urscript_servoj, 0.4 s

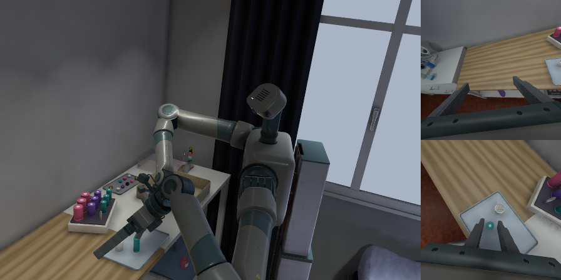R joints 97 10 -121 119 52 -58 -88, 528 56 96, 36 23 -90, 54 -84 0, 38. L joints -6 76 39 141 -109 94 29, 470 491 370, 67 11 -73, -8 -97 -22, 128. Torso joints 730. Base. Camera 139 1345 1059, 9 -93 -36, -99 -14 10
servoj([1.6965, 0.1805, -2.1159, 2.0783, 0.9008, -1.0144, -1.5393]) # right
rq_move(179) # right
servoj([-0.1045, 1.3340, 0.6743, 2.4628, -1.8972, 1.6474, 0.5119]) # left
rq_move(0) # left
set_torso([0.730])
set_base([0.000, 0.000, 0.0000])

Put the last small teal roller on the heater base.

servoj([1.6716, 0.1795, -2.1275, 2.0659, 0.8732, -1.0100, -1.5358]) # right
set_base([0.000, 0.000, 0.0004])
